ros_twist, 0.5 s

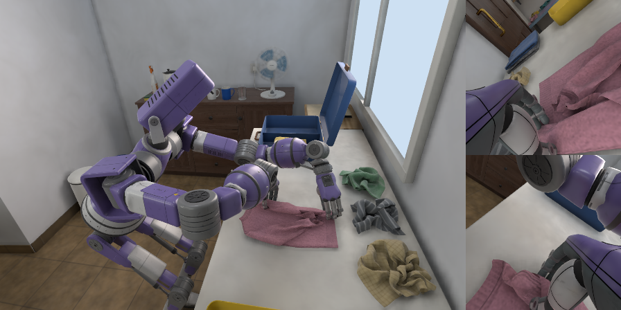R 489 46 26, 0 -5 -100, 9 99 -5, 29, tips 15 25 124, 21 69 126, 4 69 126, -12 69 121. L 707 23 23, 15 -3 -99, -26 96 -7, 30, tips 15 -24 125, 21 -69 126, 4 -68 125, -13 -68 122. Base. Camera 589 -750 690, -23 84 -49, 97 22 -7

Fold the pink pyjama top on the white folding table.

right_twist: {linear: {x: 0.000, y: -0.009, z: 0.000}, angular: {x: 0.00, y: 0.01, z: 0.00}}
right_gripper: {position: 0.028}
right_thumb: {thumb_x: -0.001, thumb_y: 0.003, thumb_z: 0.000}
right_index: {index_x: 0.000, index_y: 0.000, index_z: 0.000}
right_middle: {middle_x: 0.000, middle_y: 0.000, middle_z: 0.000}
right_ring: {ring_x: 0.000, ring_y: 0.000, ring_z: 0.000}
left_twist: {linear: {x: 0.001, y: -0.010, z: -0.001}, angular: {x: -0.01, y: -0.01, z: 0.02}}
left_gripper: {position: 0.029}
left_thumb: {thumb_x: 0.000, thumb_y: 0.000, thumb_z: 0.000}
left_index: {index_x: 0.000, index_y: 0.000, index_z: 0.000}
left_middle: {middle_x: 0.000, middle_y: 0.000, middle_z: 0.000}
left_ring: {ring_x: 0.000, ring_y: 0.000, ring_z: 0.000}
cmd_vel: {linear: {x: 0.000, y: 0.000}, angular: {z: 0.000}}
